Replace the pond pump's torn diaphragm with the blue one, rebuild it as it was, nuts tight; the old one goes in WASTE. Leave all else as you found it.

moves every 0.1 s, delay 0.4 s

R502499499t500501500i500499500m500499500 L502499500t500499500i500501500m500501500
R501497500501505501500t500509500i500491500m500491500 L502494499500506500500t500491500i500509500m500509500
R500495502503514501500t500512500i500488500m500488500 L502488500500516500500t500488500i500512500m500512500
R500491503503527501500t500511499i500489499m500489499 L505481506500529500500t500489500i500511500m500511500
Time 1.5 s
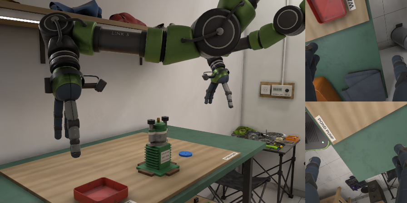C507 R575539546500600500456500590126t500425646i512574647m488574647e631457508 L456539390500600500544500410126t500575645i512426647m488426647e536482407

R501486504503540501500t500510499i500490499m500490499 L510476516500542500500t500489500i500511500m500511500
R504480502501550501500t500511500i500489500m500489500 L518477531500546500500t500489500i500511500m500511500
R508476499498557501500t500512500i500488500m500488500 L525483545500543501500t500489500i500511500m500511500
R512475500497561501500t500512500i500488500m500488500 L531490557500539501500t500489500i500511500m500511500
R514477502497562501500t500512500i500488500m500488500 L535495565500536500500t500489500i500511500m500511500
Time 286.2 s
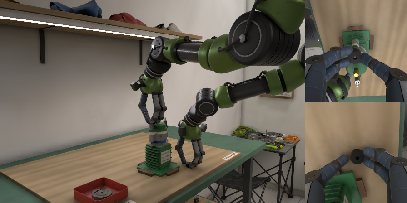C507 R534585485500600500567500425023t500479645i512519647m488519647e619492442 L500543473500600499435501576014t500516644i512486645m488484645e555487385

Rt500506498i500497498m500497498 Lm500530483
Rt500511496i500495497m500496497
Rt500511496i500494497m500494497
Rt500509497i500493498m500493498
Rm500493498
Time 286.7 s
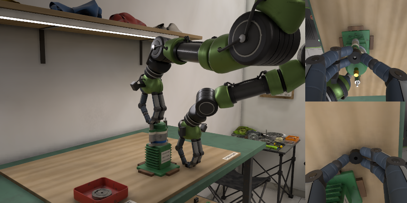C507 R534585485500600500567500425018t500480645i512515647m488515647e619492442 L500543473500600500435501576013t500515643i512486645m488484645e555487385

hold
Ri500492497
Lt500473486i500522490m500524489
Lt500490496i500508497m500509497
L501497499t500501500i500499500m500499500
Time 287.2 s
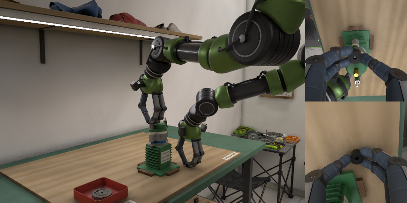C507 R534585485500600500567500425016t500483644i512516647m488515646e619492442 L500543473500600500435501576013t500515643i512486645m488484645e555487385

L501493499t500502500i500498500m500498500
R501497500 L501489499t500503500i500498500m500498500
R500488500 L501485499t500503500i500497500m500498500
R501475500 L501484497500499500500
R501457500 L498486489500496500500t500503500i500495500m500498500
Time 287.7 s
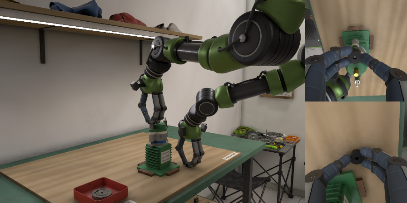C507 R534585485500600500567500425016t500483645i512516646m488515646e619492442 L500543473500600500435500576017t500517644i512484646m488481646e555487384

R500440499 L493489478500492500500t500504501m500497501
R497429499 L487490462500485500500t500504501i500496501
R491423498 L481489448500479500500t500503501m500498501
R482423497500498499500 L477489437500475500500
R473425496500497499500 L475487432500473500500i500499500m500499500
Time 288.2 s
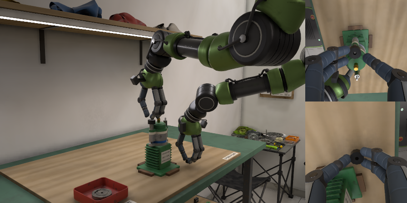C507 R534577486500600500566500425016t500483645i512516646m488515646e623493441 L500538472500600500434500575025t500521644i512479646m488479646e555488383

R462430496500496499500 L474487430499472500500t500501500m500499500
R455436496500495500500 L474487430499471500500
R453444496500495500500 L475487431499472500500
R456455497500495500500 L477488435499473500500
R465476497 L481489446499478500500
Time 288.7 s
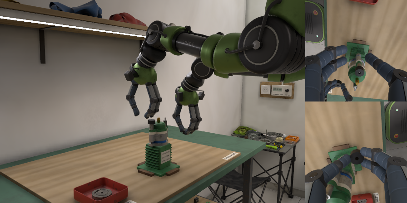C507 R529549485500600500568500426015t500483645i512516646m488515646e620492441 L492534452500600501416500554031t500525645i512476647m488476647e558492372

R475497498500497500500 L486492458499483500500
R486514498 L492494474
R493521499 L497497486499494501500
R499518499 L500498495
L501499499500499500500
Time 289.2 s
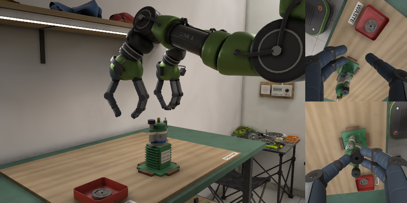C507 R512532484500600500572500431015t500483645i512516646m488515646e606486444 L482530428501600500402500522032t500525645i512476647m488476647e559494364

R501504500 L501499500500500500500
hold
hold
hold
R505501503
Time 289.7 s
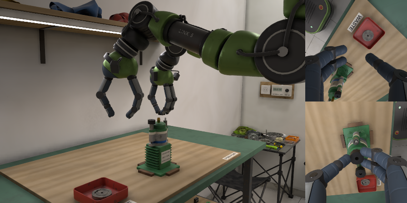C507 R509538484500600500573500432015t500483645i512516646m488515646e604485445 L480529423500600500401500515032t500525645i512476647m488476647e559494363

R508502507
R511503509
R511503510
R509502507
hold
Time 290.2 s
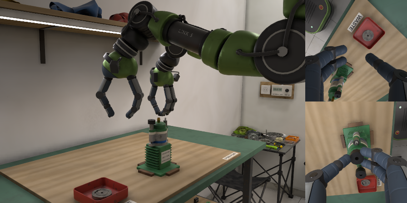C507 R510538485500600501573500432015t500483645i512516646m488515646e605485445 L480529423500600500401500515032t500525645i512476647m488476647e559494363

hold
hold
R501499500
hold
R501500500
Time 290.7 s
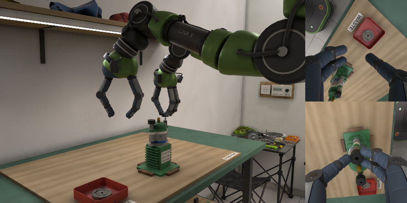C507 R513539487500600500573500432015t500483645i512516646m488515646e607486445 L480529423500600500401500515032t500525645i512476647m488476647e559494363

R501501500499500500500
R502502500
R502503500
R502503500
R501504500
R501505500
R501506500
R501506500
